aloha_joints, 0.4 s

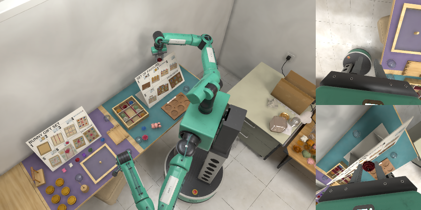R joints 97 64 -78 103 -80 107 91, 538 -384 316, -3 3 -100, -77 -63 0, 38. L joints 96 96 -96 133 90 -91 102, 357 439 178, -1 0 -100, 90 -44 -1, 35. Torso joints 646. Base. Camera -29 740 1630, 25 -48 -84, -90 -44 -2
[1.682, 1.668, -1.673, 2.329, 1.571, -1.592, 1.783, 0.32, 1.689, 1.125, -1.354, 1.798, -1.399, 1.873, 1.594, 0.34, 0.646, 0.000, 0.000, 0.000]

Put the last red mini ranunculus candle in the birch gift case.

[1.678, 1.669, -1.678, 2.330, 1.565, -1.584, 1.782, 0.32, 1.691, 0.906, -1.365, 1.857, -1.368, 1.825, 1.784, 0.25, 0.649, 0.000, 0.000, 0.000]
